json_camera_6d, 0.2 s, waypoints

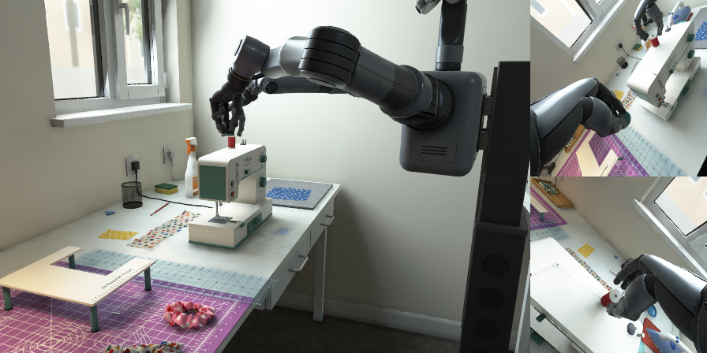R -119 -157 1535, -1 97 24, -99 -5 15, 39, tips 17 19 124, 26 74 125, 6 75 125, -13 40 67. L -100 -134 1194, -1 98 21, 71 16 -69, 5, tips 17 -36 123, 25 -58 125, 6 -56 125, -14 -42 56. Base. Camera 549, 1 -97 -23
{"right": {"position": [-0.119, -0.157, 1.535], "rotation": [-0.159, 0.232, -0.960, -0.987, -0.049, 0.152], "gripper": 0.039, "thumb": [0.017, 0.019, 0.124], "index": [0.026, 0.074, 0.125], "middle": [0.006, 0.075, 0.125], "ring": [-0.013, 0.040, 0.067]}, "left": {"position": [-0.100, -0.134, 1.194], "rotation": [0.707, -0.142, 0.692, 0.707, 0.161, -0.689], "gripper": 0.005, "thumb": [0.017, -0.036, 0.123], "index": [0.025, -0.058, 0.125], "middle": [0.006, -0.056, 0.125], "ring": [-0.014, -0.042, 0.056]}, "base": [0.000, 0.000, 0.000]}

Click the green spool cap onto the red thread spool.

{"right": {"position": [-0.104, -0.182, 1.538], "rotation": [-0.160, 0.231, -0.960, -0.987, -0.049, 0.152], "gripper": 0.039, "thumb": [0.017, 0.019, 0.124], "index": [0.026, 0.074, 0.125], "middle": [0.006, 0.074, 0.125], "ring": [-0.013, 0.040, 0.067]}, "left": {"position": [-0.101, -0.138, 1.210], "rotation": [0.707, -0.142, 0.692, 0.707, 0.162, -0.689], "gripper": 0.000, "thumb": [0.019, -0.054, 0.117], "index": [0.024, -0.049, 0.122], "middle": [0.006, -0.048, 0.121], "ring": [-0.013, -0.042, 0.057]}, "base": [0.000, 0.000, 0.000]}
